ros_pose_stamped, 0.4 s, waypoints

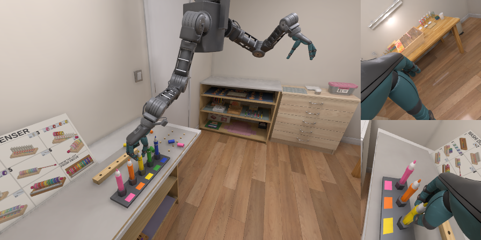R 89 -753 126, 3 0 -100, -40 -91 -1, 13, tips 14 33 124, 24 62 126, 6 59 124, -10 42 57. L 543 168 477, 0 0 -100, -100 0 0, 96, tips 15 12 123, 21 -106 124, 4 -106 125, -13 -107 122. Base. Camera 571 -1109 570, -53 73 -43, 81 58 -1
right_pose: {position: {x: 0.0886, y: -0.7534, z: 0.1257}, orientation: {x: -0.978, y: 0.207, z: -0.014, w: 0.003}}
right_gripper: {position: 0.0127}
right_thumb: {thumb_x: 0.0141, thumb_y: 0.0326, thumb_z: 0.1241}
right_index: {index_x: 0.0236, index_y: 0.0619, index_z: 0.1255}
right_middle: {middle_x: 0.0056, middle_y: 0.0587, middle_z: 0.1244}
right_ring: {ring_x: -0.0099, ring_y: 0.0416, ring_z: 0.0570}
left_pose: {position: {x: 0.5431, y: 0.1684, z: 0.4775}, orientation: {x: -0.707, y: 0.707, z: 0.000, w: 0.001}}
left_gripper: {position: 0.0960}
left_thumb: {thumb_x: 0.0151, thumb_y: 0.0120, thumb_z: 0.1231}
left_index: {index_x: 0.0211, index_y: -0.1057, index_z: 0.1242}
left_middle: {middle_x: 0.0040, middle_y: -0.1062, middle_z: 0.1253}
left_ring: {ring_x: -0.0125, ring_y: -0.1069, ring_z: 0.1215}
base: {forward: 0.0000, left: 0.0000, turn_left: 0.000}

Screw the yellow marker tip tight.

right_pose: {position: {x: 0.0881, y: -0.7523, z: 0.1248}, orientation: {x: -0.804, y: 0.594, z: -0.009, w: 0.005}}
right_gripper: {position: 0.0000}
right_thumb: {thumb_x: 0.0167, thumb_y: 0.0467, thumb_z: 0.1197}
right_index: {index_x: 0.0220, index_y: 0.0529, index_z: 0.1225}
right_middle: {middle_x: 0.0056, middle_y: 0.0547, middle_z: 0.1234}
right_ring: {ring_x: -0.0107, ring_y: 0.0422, ring_z: 0.0566}
left_pose: {position: {x: 0.5429, y: 0.1681, z: 0.4773}, orientation: {x: -0.707, y: 0.707, z: 0.000, w: 0.000}}
base: {forward: 0.0002, left: 0.0002, turn_left: 0.000}
